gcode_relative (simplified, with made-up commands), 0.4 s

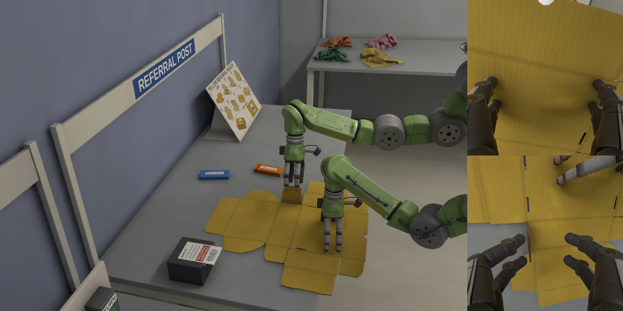R 610 -109 909, -3 20 -98, 0 98 20, 55, tips 18 -35 146, 18 36 147, -18 36 147, -18 -36 146. L 467 19 814, 2 0 -100, -19 98 -1, 126, tips 18 74 146, 18 -74 146, -18 -74 146, -18 74 146. Base. Camera 394 1183 1763, 28 -83 -49, -96 -29 -6

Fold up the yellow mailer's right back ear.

T1 G91 G1 X-90.2 Y12.2 Z-14.8 A-2.6 B-12.4 C-0.6 S54.5
T2 G91 G1 X15.1 Y0.4 Z39.5 A0.0 B-0.1 C-1.5 S116.9
T2 M100 (middle) 0.0 1.0 1.0
